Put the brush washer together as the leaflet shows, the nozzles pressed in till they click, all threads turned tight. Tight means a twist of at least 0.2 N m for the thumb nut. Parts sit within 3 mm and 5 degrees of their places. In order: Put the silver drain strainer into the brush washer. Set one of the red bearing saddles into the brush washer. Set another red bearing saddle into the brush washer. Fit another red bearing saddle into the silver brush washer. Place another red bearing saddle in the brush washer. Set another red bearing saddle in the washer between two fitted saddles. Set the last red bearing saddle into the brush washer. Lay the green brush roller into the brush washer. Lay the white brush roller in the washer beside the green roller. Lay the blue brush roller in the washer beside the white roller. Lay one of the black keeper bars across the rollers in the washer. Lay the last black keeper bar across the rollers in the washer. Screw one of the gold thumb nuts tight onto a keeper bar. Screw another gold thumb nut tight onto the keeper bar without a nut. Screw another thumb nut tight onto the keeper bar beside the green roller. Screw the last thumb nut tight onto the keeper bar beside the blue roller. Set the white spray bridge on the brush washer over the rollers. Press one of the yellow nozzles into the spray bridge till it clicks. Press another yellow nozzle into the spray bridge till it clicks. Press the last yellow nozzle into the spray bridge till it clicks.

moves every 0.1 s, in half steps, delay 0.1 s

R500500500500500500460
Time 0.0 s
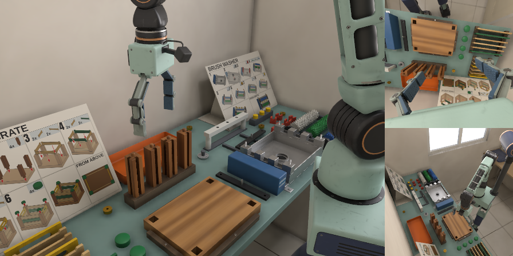C526 R479577416500600500467500406138e562484398

R506506517500504500460
R514514546500512500460
R523524577500518500460
R530532600500522500460
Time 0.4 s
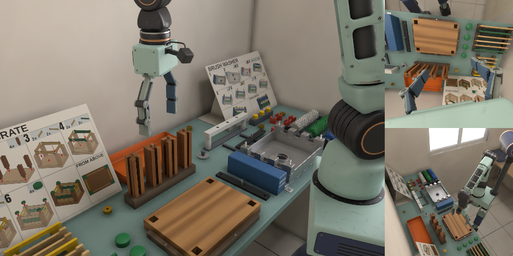C526 R481578421500600500463500407120e562484399

R535536611500526500460
R536534613500528500460
R537534613502526500464
R537536611502526500500
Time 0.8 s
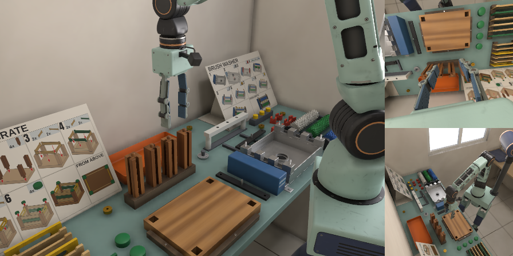C526 R489587447500600499444499417056e559485404

R535534611502526500500
R533534611502526500500
R536536613502528500500
R535536611502528500500
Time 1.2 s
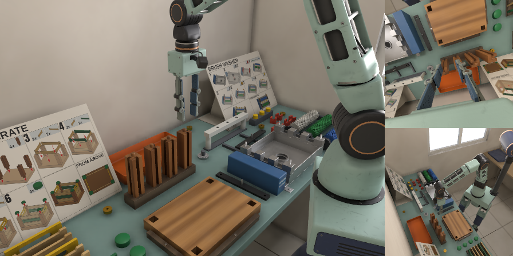C526 R497595472500600499429500430041e552489412

R535534611502526500500e458534550
R535534611502526502500e461538556
R535542609502526502500
R533550603502528500500
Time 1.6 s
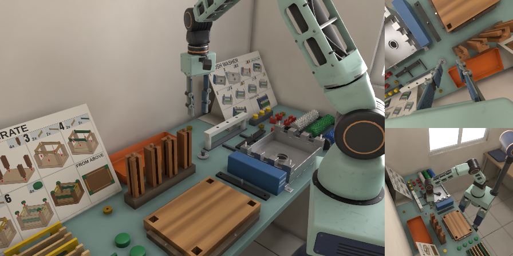C526 R505602496500600499416500446041e543497424

R524570579502522500500
R514598546
R507616521
R501620506
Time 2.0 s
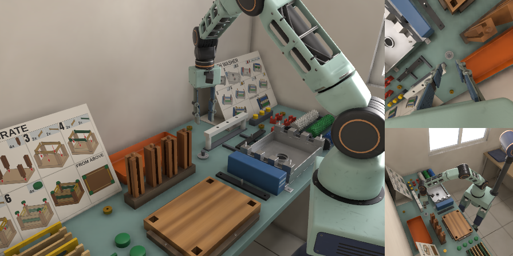C526 R510620511501600499410500457041e536508438

R500604498
R499578496
R497546497
R500522498500500502500
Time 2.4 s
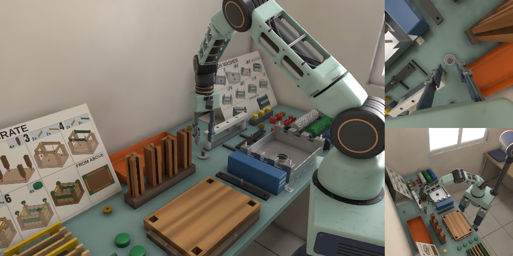C526 R510639512501600499410500457041e531518445

R500508498
hold
hold
R498502500
R498522498
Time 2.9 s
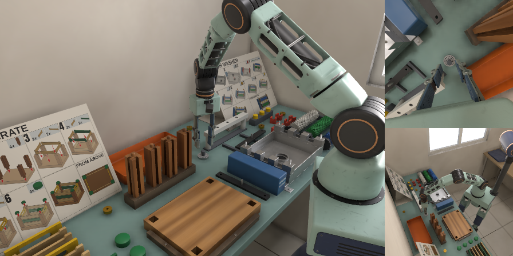C526 R510643512500600500410500457041e531519446

R497542497e483526506
R498546498e483528508
R498536500e490520510
R502520500e495510507
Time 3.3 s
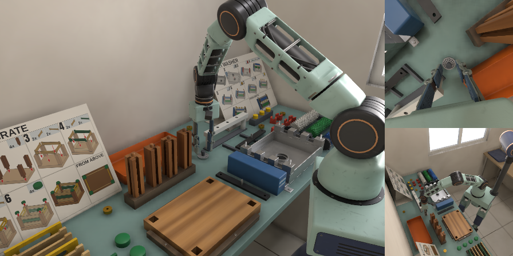C526 R509650511500600500410500457041e529523448

Re498504502
R500500500
R498500500500500500460
R500500500500500500460
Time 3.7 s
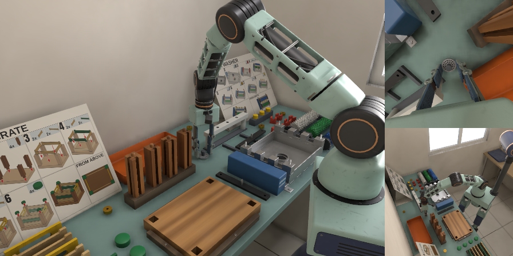C526 R509652511500600500410500457041e528525448

R500500500500500500460
hold
hold
hold
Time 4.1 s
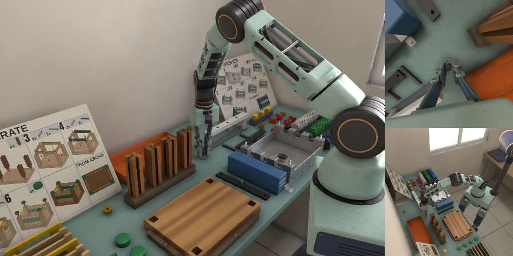C526 R509652511500600500410500457016e528525448

hold
hold
hold
hold
R500488500
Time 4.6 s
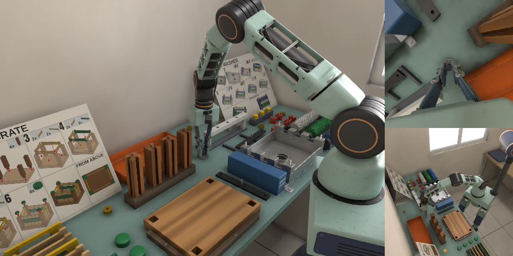C526 R509652511500600500410500457016e528525448

R500472500
R500450500
R502430500
R510406500
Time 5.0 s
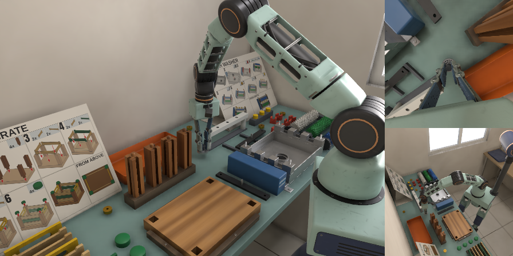C526 R509644511500600500410500457016e529521446

R526394498500502498500
R565420498500508498500
R602458498500512500500
R620486498498514500500
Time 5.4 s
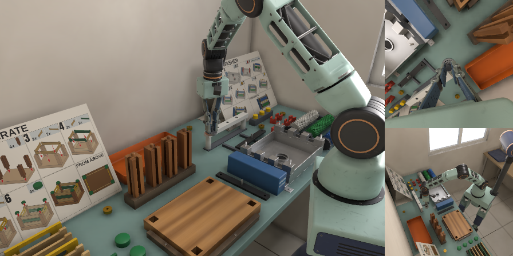C526 R519626511500600500408500461016e537509440

R627496498498514498500
R624502497500514498500
R626502496500514498500
R626500496500514498500
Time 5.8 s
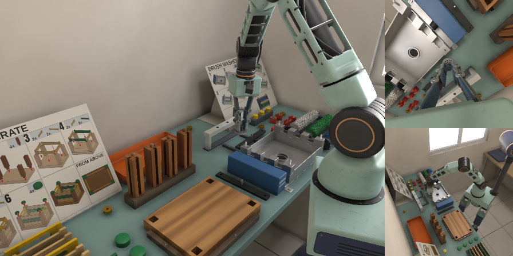C526 R543625510500600500405500469016e548501441

R624502497500514498500e540488514
R624508495500514498500e537496518
R616520497500514500500e535504529
R585558497500510500500e523522548
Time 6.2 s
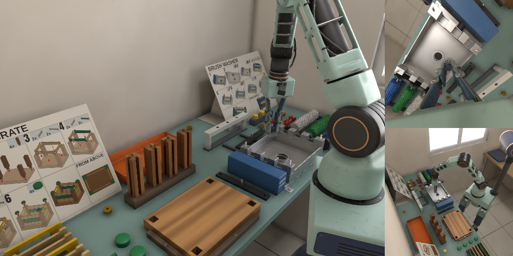C526 R571626509500600500402500480016e558498444

R547592498500504498500
R518590500
R504568499
R500538500
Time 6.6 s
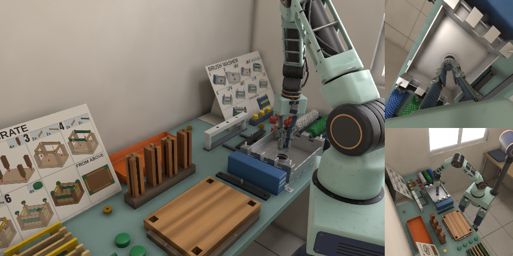C526 R584644509500600499401500484016e562506456

R498514500
R498504500
hold
hold
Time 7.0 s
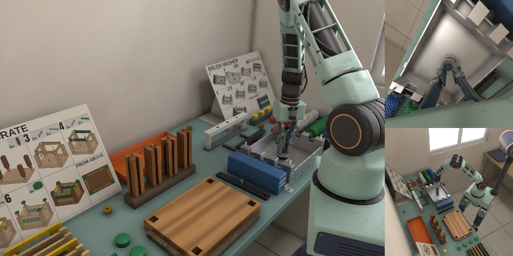C526 R584647509500600500401500484016e562508459

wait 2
R500504498498502502500
R498508498
R498510498
R498510498
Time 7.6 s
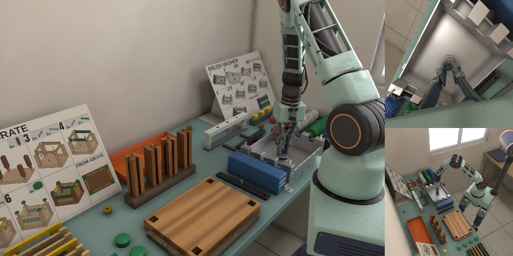C526 R583648509499600499401499485016e562509460

R500514500
R500514500
R500510500
hold
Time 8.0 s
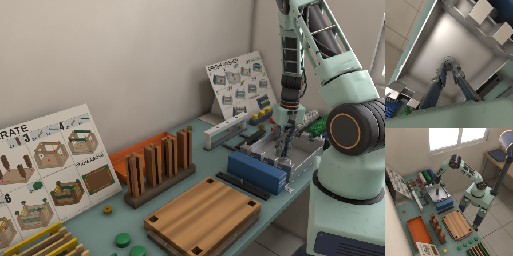C526 R583651508499600499401499485016e562511462

hold
R500502500500500500516
hold
hold
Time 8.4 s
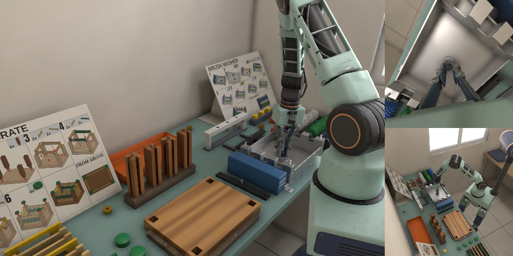C526 R583651508499600499401499485019e562511462

hold
hold
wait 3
R500488500
R500476500
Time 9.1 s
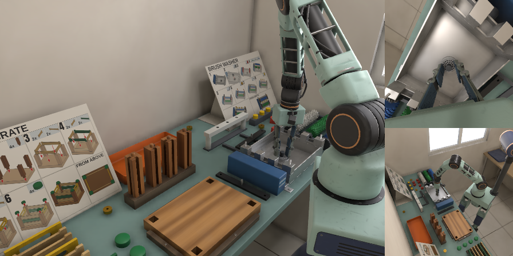C526 R583651508499600499401499485032e562511462

R500470500
R500468500
R500452500
R501432506500498500500
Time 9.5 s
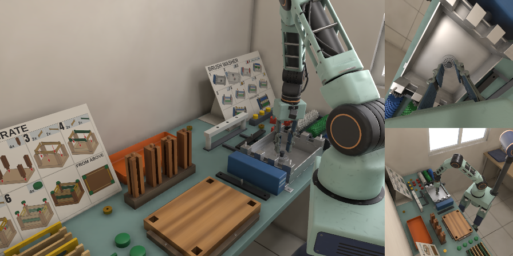C526 R583645509499600499401499485032e562507458

R501418533500490500500
R504420565498480500500
R509442596498468500500
R514470616500462500500
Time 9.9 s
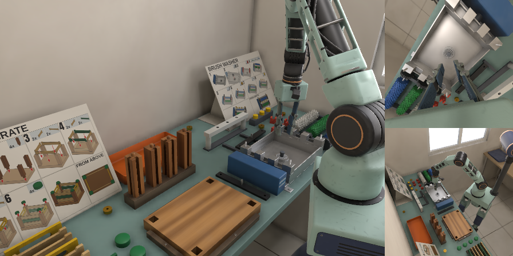C526 R584628516499600499403499477032e564502453

R513484624502460500500
R511488623502460500500e520566569
R511492625502456500500e524578572
R510508619502458502500
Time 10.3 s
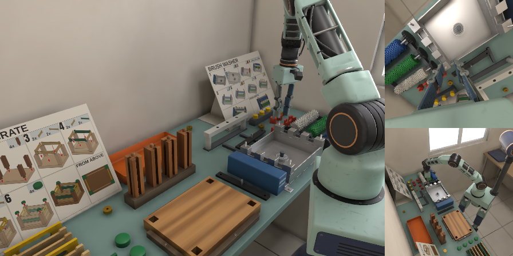C526 R587623542500600499414499450032e568514466

R509552584502472502500
R505590548502486502500
R499592521
R499570506
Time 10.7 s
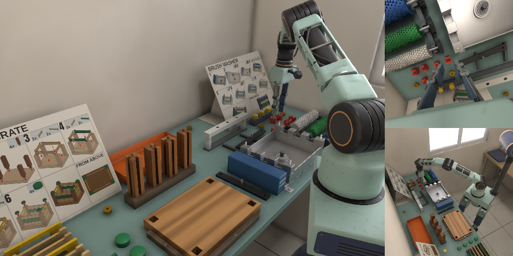C526 R588629559500600498426499432032e574533480

R500540500
R500518500
hold
hold
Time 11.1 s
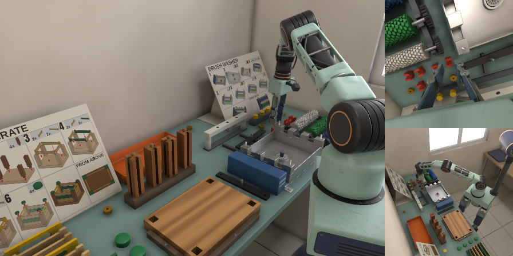C526 R588642561499600499427499432032e575538482

hold
R500522500
R500544500502502500500
R502548500
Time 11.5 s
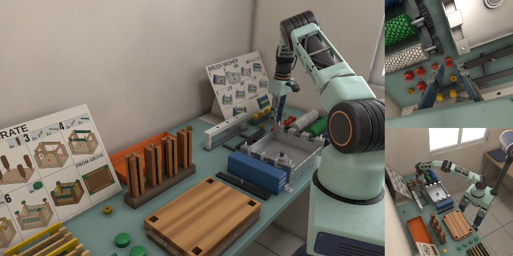C526 R588644561499600500427499432032e574539483

R500536500
R500520500500500500500
hold
R500500500
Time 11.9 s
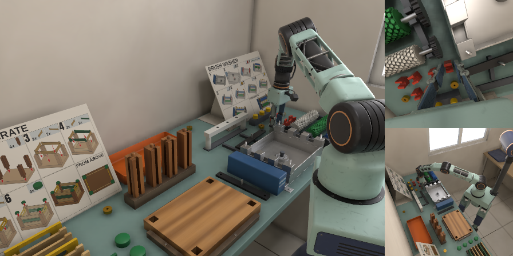C526 R588652561499600500426500432032e575543484

R500500500500500500468
hold
hold
hold
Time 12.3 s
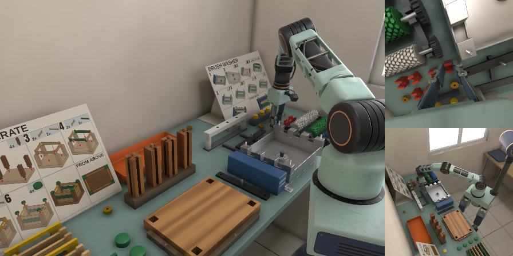C526 R588652561499600500426500432025e575543484

hold
hold
hold
hold
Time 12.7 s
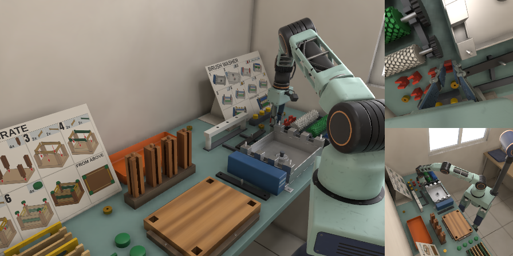C526 R589652561499600500426500432020e575543484

R500488500
R500474500
R500452500
R500434500
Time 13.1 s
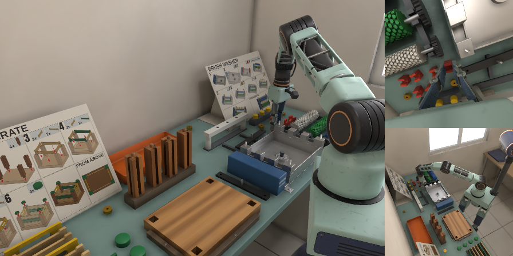C526 R589648561499600500426500432020e575541484

R500410500
R499394494e492450475
R494396473
R488414445
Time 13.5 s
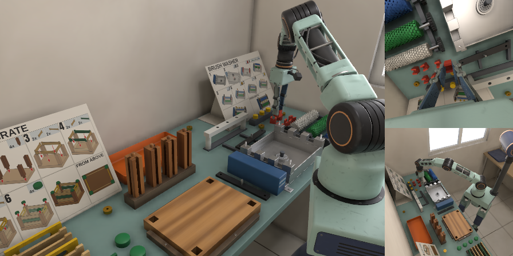C526 R588628560499600501426500432020e574531479

R486450417500498498500
R482486393498496498500
R481506385498496500500
R479508386498496500500
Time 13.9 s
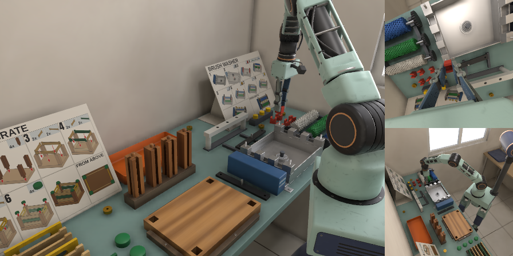C526 R585619544500600501427501431020e569512465

R478506384
R481506385498496498500
R481508385
R478508384496496501500
